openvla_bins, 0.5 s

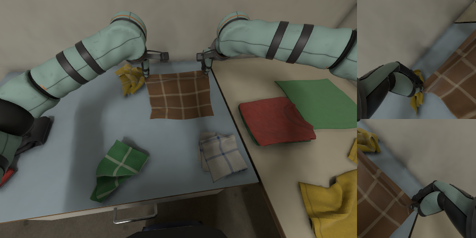R 100 -175 540, -3 56 83, -14 -82 55, 0, tips 12 38 102, 19 44 105, 4 45 104. L -114 -157 514, -2 57 82, 14 82 -56, 0, tips 14 -36 103, 18 -47 105, 5 -41 103. Base. Head -5 38. Camera 567, 2 -58 -82

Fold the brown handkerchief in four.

132 148 133 128 128 128 0 128 128 128 128 128 128 128 128 128 132 149 134 128 128 128 0 128 128 128 128 128 128 128 128 128 128 128 128 128 128
